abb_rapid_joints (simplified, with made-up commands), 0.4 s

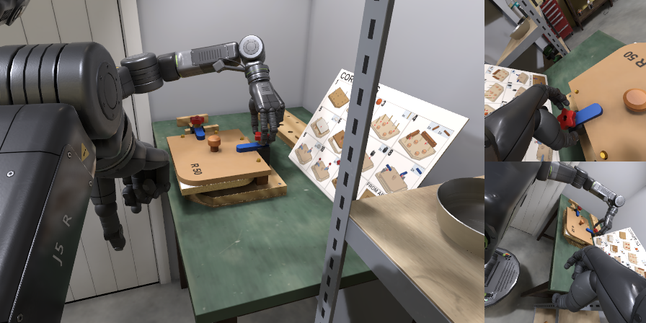R joints 116 75 -58 138 131 -80 4, 242 -181 224, 0 0 -100, 34 94 0, 35, tips 15 12 124, 15 81 125, 6 43 75, -10 40 67, -21 39 59. L joints 105 41 -87 61 125 -85 -64, 582 235 123, 0 0 -100, -7 100 0, 52, tips 15 -13 124, 24 -80 126, 6 -80 125, -10 -40 66, -22 -39 59. Torso joints 213. Base. Camera 270 -555 492, 28 84 -47, 95 -31 1
T_ROB_R: MoveAbsJ [116.0,75.1,-58.4,137.6,131.0,-79.9,4.3], v10, fine, tool0;
T_ROB_R: g_MoveTo 34.9;
T_ROB_R: Set_thumb [14.6,12.5,124.3];
T_ROB_R: Set_index [15.0,81.2,125.3];
T_ROB_R: Set_middle [5.9,43.5,74.5];
T_ROB_R: Set_ring [-9.8,40.2,66.6];
T_ROB_R: Set_little [-21.4,38.6,59.4];
T_ROB_L: MoveAbsJ [105.0,41.0,-86.6,60.7,124.5,-84.7,-64.5], v10, fine, tool0;
T_ROB_L: g_MoveTo 52.3;
T_ROB_L: Set_thumb [15.3,-13.0,124.4];
T_ROB_L: Set_index [24.0,-80.2,125.7];
T_ROB_L: Set_middle [6.0,-80.4,125.2];
T_ROB_L: Set_ring [-9.9,-40.2,66.0];
T_ROB_L: Set_little [-21.7,-39.4,59.1];
Set_torso [212.6];
Set_base [0.0,0.0,0.0];

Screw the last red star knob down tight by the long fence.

T_ROB_R: MoveAbsJ [116.1,74.9,-58.3,137.4,131.1,-80.1,4.3], v10, fine, tool0;
T_ROB_R: g_MoveTo 34.7;
T_ROB_R: Set_thumb [14.8,12.4,124.3];
T_ROB_R: Set_middle [5.9,43.5,74.6];
T_ROB_R: Set_ring [-9.8,40.6,66.4];
T_ROB_R: Set_little [-20.8,37.9,59.5];
T_ROB_L: MoveAbsJ [114.8,52.4,-99.6,87.3,105.2,-57.7,-7.2], v300, fine, tool0;
T_ROB_L: g_MoveTo 52.9;
T_ROB_L: Set_thumb [15.2,-12.1,124.6];
T_ROB_L: Set_index [24.0,-80.4,125.7];
T_ROB_L: Set_middle [6.3,-80.5,125.1];
T_ROB_L: Set_ring [-9.9,-40.2,65.9];
T_ROB_L: Set_little [-21.5,-39.3,58.7];
Set_torso [211.8];
Set_base [-0.1,-0.1,0.0];
